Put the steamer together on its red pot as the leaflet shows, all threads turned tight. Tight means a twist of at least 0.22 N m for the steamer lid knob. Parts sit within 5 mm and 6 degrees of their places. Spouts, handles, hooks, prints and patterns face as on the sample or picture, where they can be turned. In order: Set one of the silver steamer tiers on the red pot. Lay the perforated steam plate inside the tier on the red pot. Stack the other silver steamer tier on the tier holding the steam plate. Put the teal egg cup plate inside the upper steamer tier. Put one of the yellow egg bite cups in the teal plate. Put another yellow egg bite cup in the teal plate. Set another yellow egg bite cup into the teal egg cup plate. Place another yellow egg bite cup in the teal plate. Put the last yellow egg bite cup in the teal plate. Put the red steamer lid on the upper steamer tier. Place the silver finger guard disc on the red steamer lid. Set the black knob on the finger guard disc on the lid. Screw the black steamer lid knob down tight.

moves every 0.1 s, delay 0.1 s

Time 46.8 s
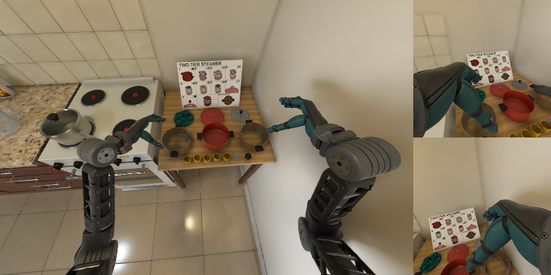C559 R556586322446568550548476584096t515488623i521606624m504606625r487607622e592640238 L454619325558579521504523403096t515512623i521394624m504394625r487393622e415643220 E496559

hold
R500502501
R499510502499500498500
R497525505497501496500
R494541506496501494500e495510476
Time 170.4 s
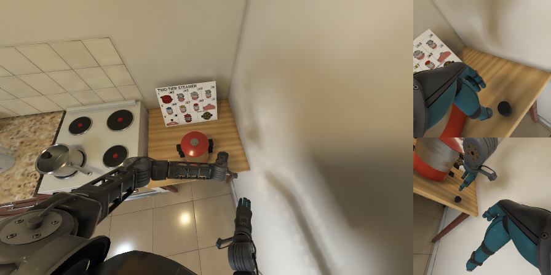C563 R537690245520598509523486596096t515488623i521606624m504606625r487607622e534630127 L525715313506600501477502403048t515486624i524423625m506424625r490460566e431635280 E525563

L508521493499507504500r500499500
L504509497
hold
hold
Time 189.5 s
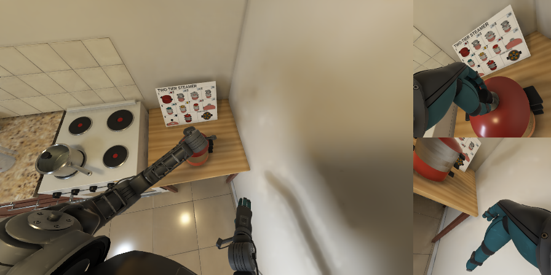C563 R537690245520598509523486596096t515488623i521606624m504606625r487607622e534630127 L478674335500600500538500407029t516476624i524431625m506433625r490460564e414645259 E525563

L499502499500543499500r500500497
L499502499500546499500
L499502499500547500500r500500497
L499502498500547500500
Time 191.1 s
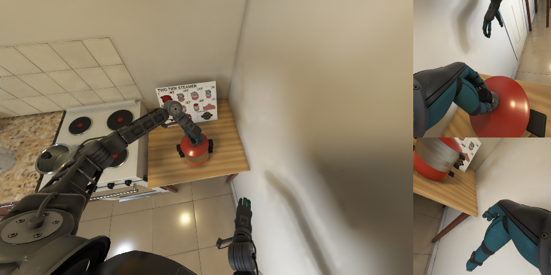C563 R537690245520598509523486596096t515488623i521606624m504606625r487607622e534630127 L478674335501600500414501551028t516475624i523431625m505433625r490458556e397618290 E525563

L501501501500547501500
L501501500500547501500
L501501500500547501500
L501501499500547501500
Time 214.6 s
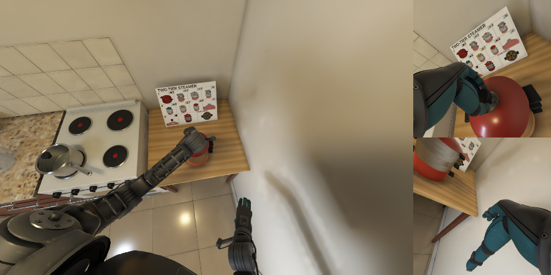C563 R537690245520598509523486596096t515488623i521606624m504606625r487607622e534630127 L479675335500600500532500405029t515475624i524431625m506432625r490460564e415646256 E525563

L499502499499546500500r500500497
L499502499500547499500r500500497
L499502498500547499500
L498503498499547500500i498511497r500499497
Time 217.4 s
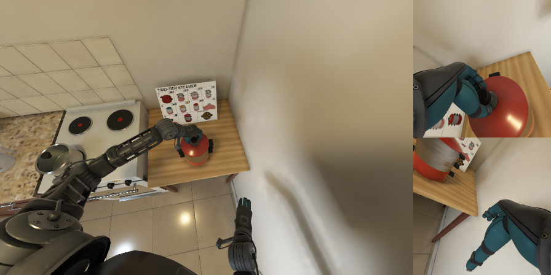C563 R537690245520598509523486596096t515488623i521606624m504606625r487607622e534630128 L479675334500600500422500437043t516482624i524424625m507424625r490459564e384627269 E525563

L500500501500468500500r500500501
L500500500500486501500
L499500500500497501500
L500500500
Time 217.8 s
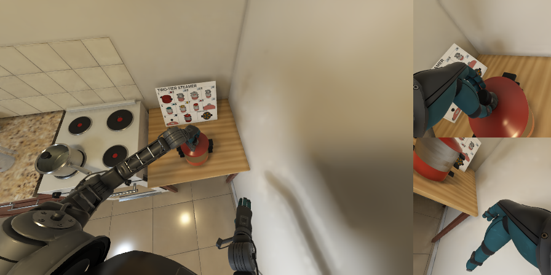C563 R537690245520598509523486596096t515488623i521606624m504606625r487607622e534630127 L479674335501600500458500409043t515482624i523424625m507424625r490460566e392636262 E525563

Lt500496500i500505500m500505500
L500501500500501500500
L500500501500502500500t500496500i500505500m500505500
L500500501500502500500t500496500i500505500m500505500
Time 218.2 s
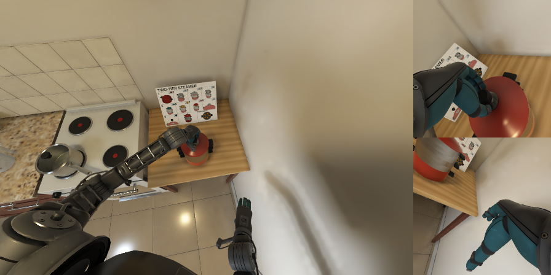C563 R537690245520598509523486596096t515488623i521606624m504606625r487607622e534630127 L479674335501600500458500409036t515479624i523428625m507428625r490460566e392636262 E525563

L500500501500503500500i500505500m500505500
L500500500500504500500t500501500i500505500m500506500
L499501500500507500500t500496499i500502499m500502499
L499502499500513500500t500487497i500505498m499505497r500500498
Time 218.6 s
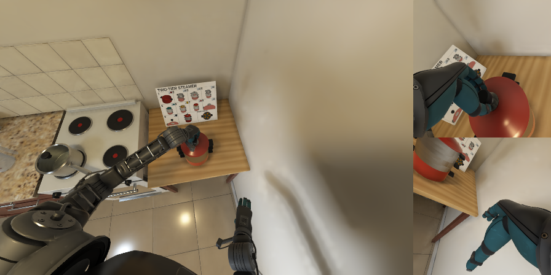C563 R537690245520598509523486596096t515488623i521606624m504606625r487607622e534630127 L479674335501600500454500411031t515478624i523432626m507432626r490460566e391635263 E525563

L499503499500521500500t501478495i499507498m499507497r500500497
L499503499500532500500t500478495i499509498m500509497
L499502500499541500500i499510498m500509497r500500497
L499502501499546500500r500500497
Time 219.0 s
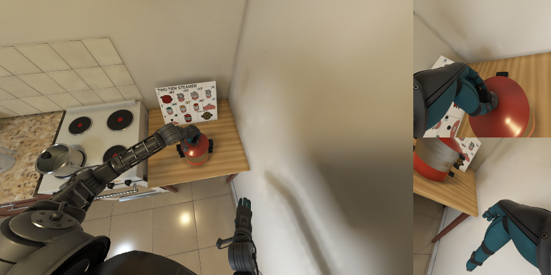C563 R537690245520598509523486596096t515488623i521606624m504606625r487607622e534630127 L479675335500600500430500429028t517476624i523432625m506433625r490460564e385629267 E525563

L499502501500547500500t498480494i499511497
L500502501500547500500t496480494r500500497
L501503500500548500500
L502502500500542500500t494480494r500499497
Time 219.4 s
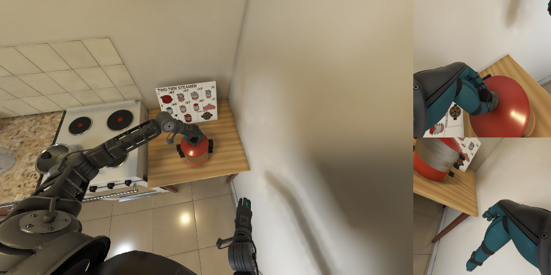C563 R537690245520598509523486596096t515488623i521606624m504606625r487607622e534630127 L478674335500600500401500486028t520476624i524432625m506434625r490460560e384620279 E525563

L501502499499525500500
L500502499499509500500t493480494r500499498
hold
hold
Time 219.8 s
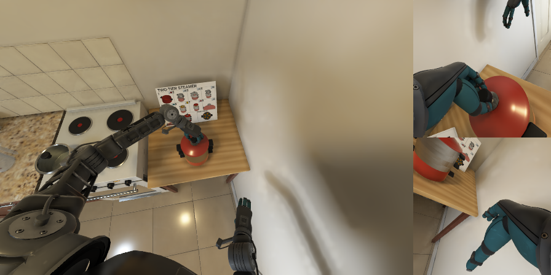C563 R537690245520598509523486596096t515488623i521606624m504606625r487607622e534630127 L479674335501600500403501524028t518476624i524432625m506433625r490458557e390619284 E525563

L500503500t495473491i498515496m500512496r499499499
L500506499t496464486i498519494m500516493
L500507499500503500500t496464485i498520493m500517493
L500508500500510500500t496463485i497521493m500517493
L501509500500517501500
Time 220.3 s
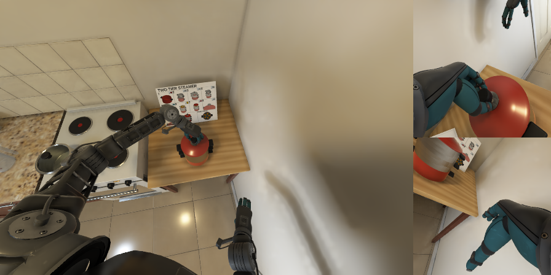C563 R537690245520598509523486596096t515488623i521606624m504606625r487607622e534630127 L479675335502600500403501526027t518475624i525432625m506434625r489457556e390619284 E525563

L501509500500520501500
L501509500500521501500t500463484i498520493m499518492
L500509499500521501500
L500510499499521501500
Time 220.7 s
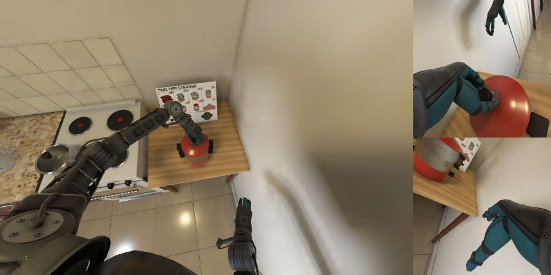C563 R537690245520598509523486596096t515488623i521606624m504606625r487607622e534630127 L479675336501600501414501551026t522475624i524432625m506435624r489457556e396619288 E525563

L500509498499521501500
L500509498500521501500
L500510497500520501500
L500509497500520501500
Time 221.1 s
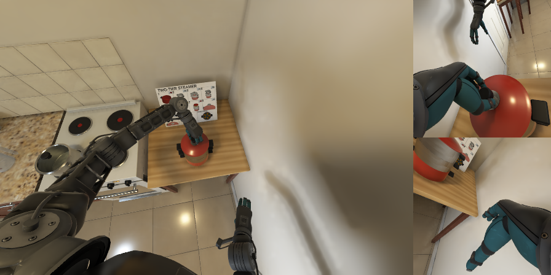C563 R537690245520598509523486596096t515488623i521606624m504606625r487607622e534630127 L480675336501600500431501572024t529473623i524431625m505438623r489457556e403618293 E525563

L500510497500521501500t491465486m501514494
L499510497499519501500
hold
L497509497
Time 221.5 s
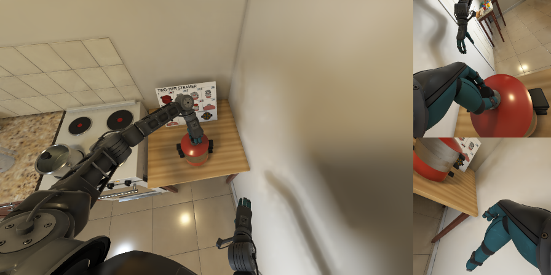C563 R537690245520597509523486596096t515488623i521606624m504606625r487607622e534630127 L481675336502600499451501587022t535472622i524431625m506440623r489457556e410617296 E525563

L497509497500502501500
hold
hold
L497509497500504501500
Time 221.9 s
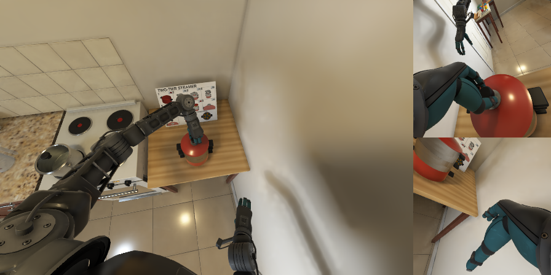C563 R537690245520598509523486596096t515488623i521606624m504606625r487607622e534630127 L481675336501600499452501588021t535472622i523431625m506440623r489457556e411617296 E525563

L498510497500511501500
L498510498500517501500
L498510498500520501500
L497510498500518501500
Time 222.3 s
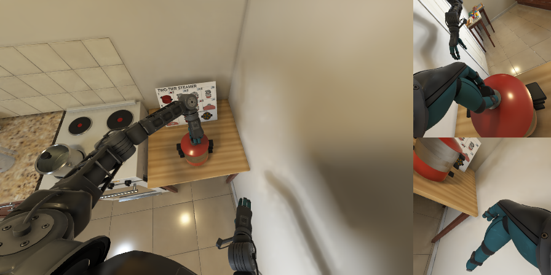C563 R537690245520597509523486596096t515488623i521606624m504606625r487607622e534630127 L481675336501600499466501594019t538470621i523431625m506442622r489457556e414616298 E525563

L497509498500511501500
hold
hold
L496509499501499501500
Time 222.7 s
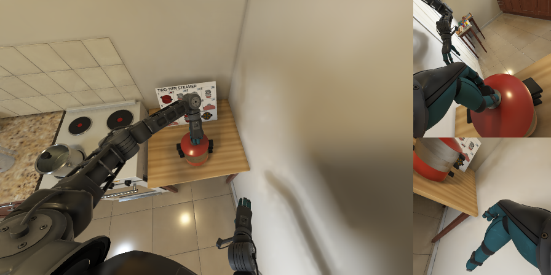C563 R537690245520598509523486596096t515488623i521606624m504606625r487607622e534630127 L481675336501600499477501597017t540469621i522431625m506443622r489457556e418615299 E525563

L496507499501493501500
L495506498500488501500
L494506498500485501500
L495506497500486501500t484468487i498521494
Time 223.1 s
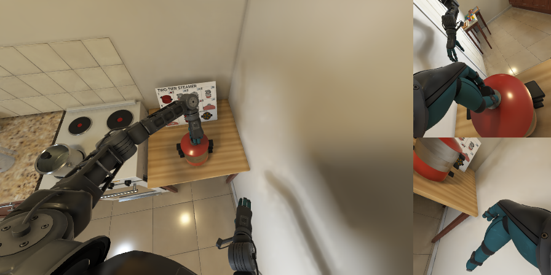C563 R537690245520598509523486596096t515488623i521606624m504606625r487607622e534630127 L481675336501600500468501595019t538470622i523431625m506442622r489457556e415616298 E525563

L496506497500492501500
hold
Lt489466486
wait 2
L498504496
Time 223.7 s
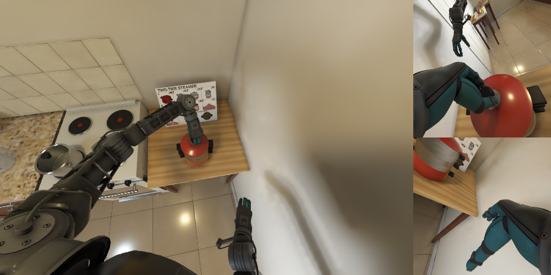C563 R537690245520598509523486596096t515488623i521606624m504606625r487607622e534630127 L480675336501600500456501590022t535472622i523431625m506440623r489457556e412617297 E525563

L500503495
L501503495t490466486m499513494
L502502496
hold
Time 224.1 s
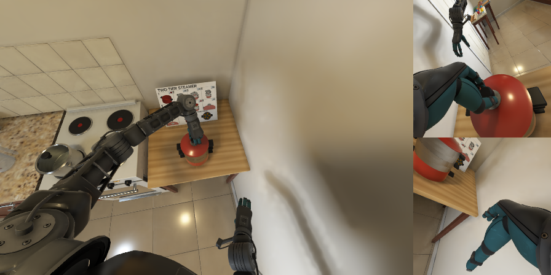C563 R537690245520598509523486596096t515488623i521606624m504606625r487607622e534630127 L480675335500600500456500590022t535472622i523431625m506440623r489457556e412617297 E525563

Lt491466486m500511494
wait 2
L500500500t496479494i499513497m501507497
Lt499496500i500502500m500501500
Lt500502500i500498500m500498500
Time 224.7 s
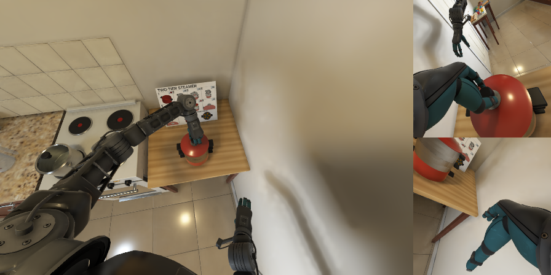C563 R537690245520598509523486596096t515488623i521606624m504606625r487607622e534630127 L481675335500600500456501590022t536472623i523431626m505441623r489457556e412617297 E525563

Lt499503500i500496500m500496500
L500501499t496508500i500493499m500490500r500501502
Lt488521501i500481499m501478501r500501505
Lt485518502i501487500m501478502r501501505
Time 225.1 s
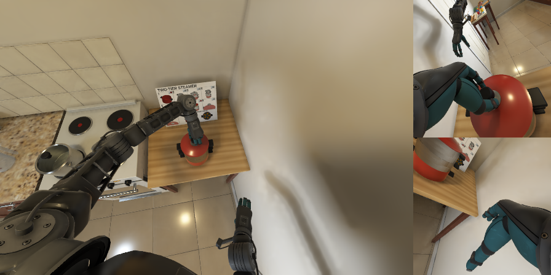C563 R537690245520598509523486596096t515488623i521606624m504606625r487607622e534630127 L481675335500600500456500590035t534479623i523425625m504433623r489458557e412617297 E525563

Lt486510501i501494500m501486501r501501506
Lt491501500r500501505
Lt495499500m501499500r500501504
Lt497499500
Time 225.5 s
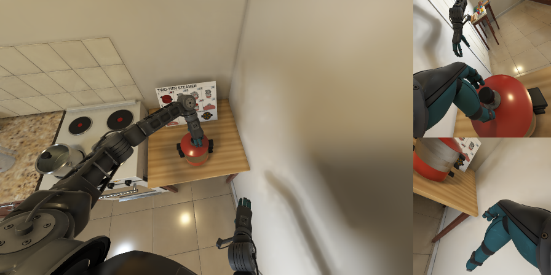C563 R537690245520598509523486596096t515488623i521606624m504606625r487607622e534630127 L481675335500600500456500590063t517492624i524415625m505415625r490459564e412617297 E525563

L501501499r500500501
L501498499
L501490499
L499482499500499500500
L498476498500498500500
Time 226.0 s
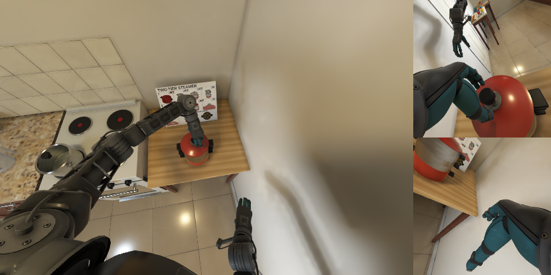C563 R537690245520598509523486596096t515488623i521606624m504606625r487607622e534630127 L481673335500600500456500590062t515492624i524415625m506415625r490460566e411617297 E525563

L496475493499496500500
L493476485498493501500
L489480477497488503500
L485483470497484504500
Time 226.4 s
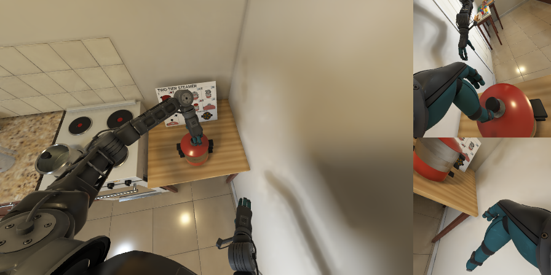C563 R537690245520598509523486596096t515488623i521606624m504606625r487607622e534630127 L479663332500600499451501587062t515492624i524415625m506415625r490460566e405615296 E525563

L482485466496482504500
L481486464496482504500
L481486464495481504500
L482486465495481504500
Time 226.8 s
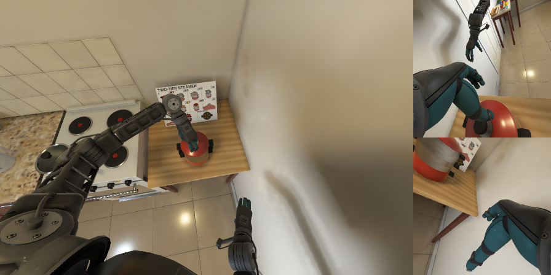C563 R537690245520598509523486596096t515488623i521606624m504606625r487607622e534630127 L472657318495600493431501572062t515492624i524415625m506415625r490460566e390614289 E525563

L483487467496483503500e461479482
L486490472497486503500
L489493480497490502500
L495496490498495501500
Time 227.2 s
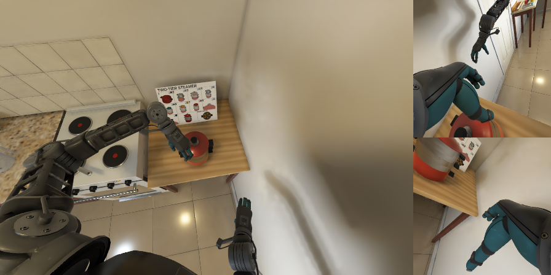C563 R537690245520598509523486596096t515488623i521606624m504606625r487607622e534630127 L465651304492599487415500553062t515492624i524415625m506415625r490460566e374607281 E525563

hold
hold
hold
hold
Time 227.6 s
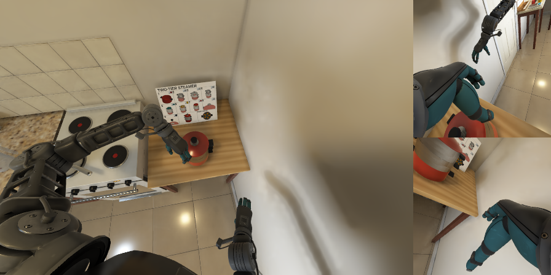C563 R537690245520598509523486596096t515488623i521606624m504606625r487607622e534630127 L464650301491598485413500550062t515492624i524415625m506415625r490460566e371604280 E525563

L499502503499498500500
L497504505498495500500
L494508509497491500500
L492511513495488499500
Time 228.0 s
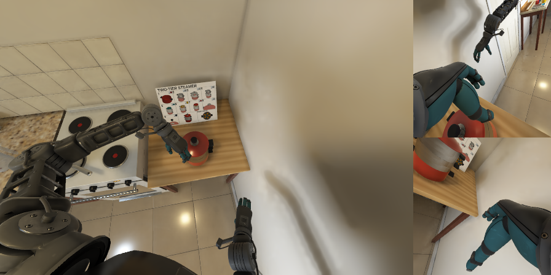C563 R537690245520598509523486596096t515488623i521606624m504606625r487607622e534630127 L463651303492598482411501545062t515492624i524415625m506415625r490460566e371604279 E525563

L490514516493485499500
L489515518493483499500
L489515518493483499500
L489516518493483499500
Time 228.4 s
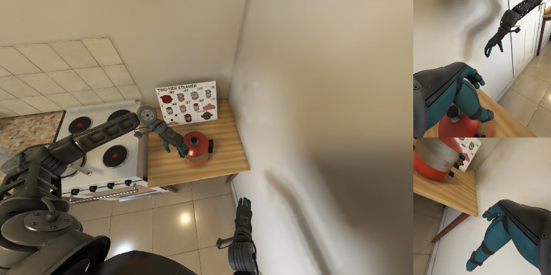C563 R537690245520598509523486596096t515488623i521606624m504606625r487607622e534630127 L459657309499596472403506524062t515492624i524415625m506415625r490460566e368603277 E525563

L488518519493483500500
L487519519493483500500
L486520518493483499500
L486521518493482499500
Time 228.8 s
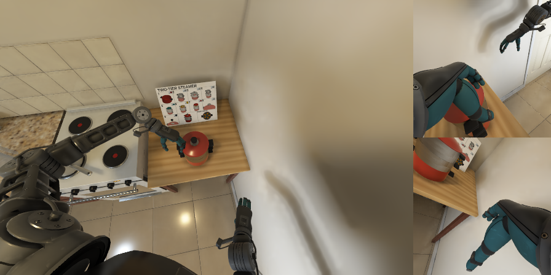C563 R537690245520598509523486596096t515488623i521606624m504606625r487607622e534630127 L455663316506593463400508503062t515492624i524415625m506415625r490460566e367604274 E525563

L485521519493482499500
L485521519493483500500
L485521519493483500500
L486521519493483499500
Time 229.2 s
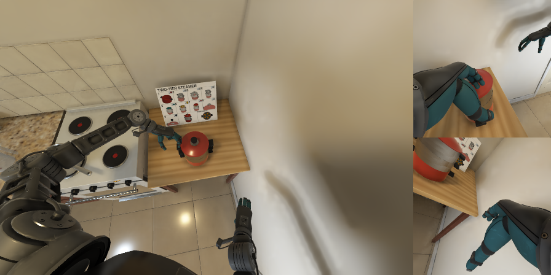C563 R537690245520598509523486596096t515488623i521606624m504606625r487607622e534630127 L448673324519588456404507474062t515492624i524415625m506415625r490460566e367607272 E525563

L485521518493483499500
L486521518493483500500
L489522517493483500500
L494523516493484499500
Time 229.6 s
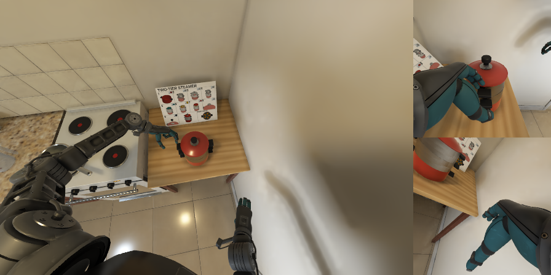C563 R537690245520598509523486596096t515488623i521606624m504606625r487607622e534630127 L443681332531582453413504450062t515492624i524415625m506415625r490460566e369611270 E525563

L499523512495487499500
L503522508497491500500
L503519505498495500500
L503514502499498500500
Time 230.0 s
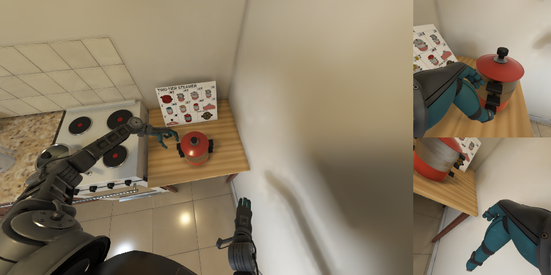C563 R537690245520598509523486596096t515488623i521606624m504606625r487607622e534630127 L443691337540579453423501436062t515492624i524415625m506415625r490460566e373617270 E525563

L502508500
hold
hold
hold
L500499497
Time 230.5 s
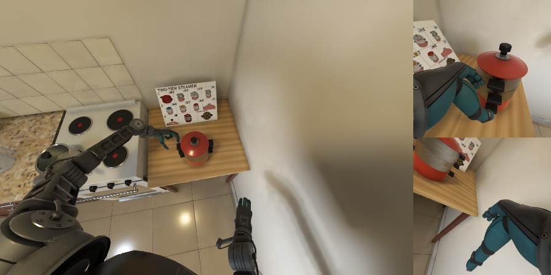C563 R537690245520598509523486596096t515488623i521606624m504606625r487607622e534630127 L444694337541578453424501435062t515492624i524415625m506415625r490460566e376619270 E525563

L500499494
L500500494
L500500495
L501499496e496495500
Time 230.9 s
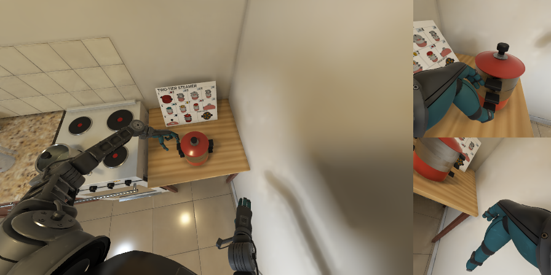C563 R537690245520598509523486596096t515488623i521606624m504606625r487607622e534630127 L444694335541578453424501435062t515492624i524415625m506415625r490460566e374619269 E525563

hold
L501500498
L501500498
L500500498
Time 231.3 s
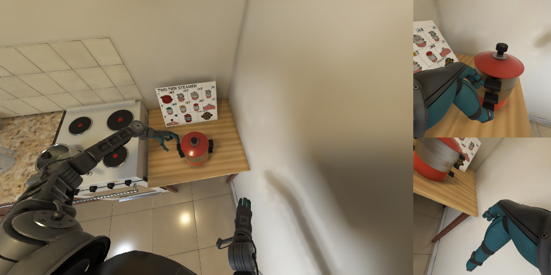C563 R537690245520598509523486596096t515488623i521606624m504606625r487607622e534630127 L444693334540578453424501435062t515492624i523415625m506415625r490460566e373618269 E525563

hold
hold
L498498500t500504500i501497500m500496500
L496495501i501496500
L491487500i501496500
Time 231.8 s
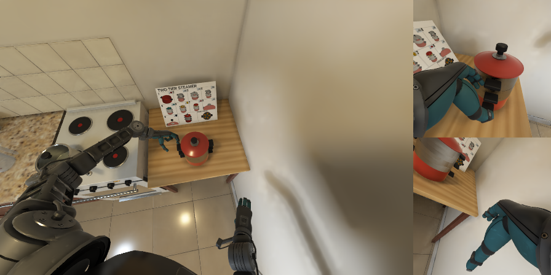C563 R537690245520598509523486596096t515488623i521606624m504606625r487607622e534630127 L444693334541578453424501435064t515492624i524413625m506414625r490460566e373617269 E525563

L486480499500499501500i500498500
L481473492501497501500i499500500
L481471484501495500500
L486476480500495500500e471459489
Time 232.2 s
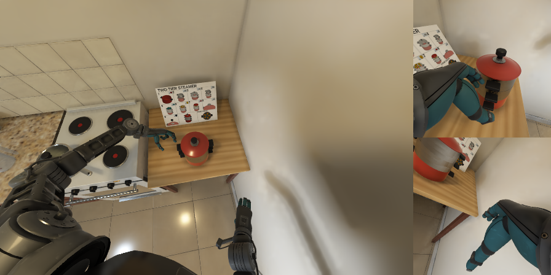C563 R537690245520598509523486596096t515488623i521606624m504606625r487607622e534630127 L439686333541579454425500434070t515495624i524410625m506411625r490460566e366611267 E525563

L492482480500495500500
L495485482500495500500
L495487480500495500500e485472489
L495487480500495500500e487480483
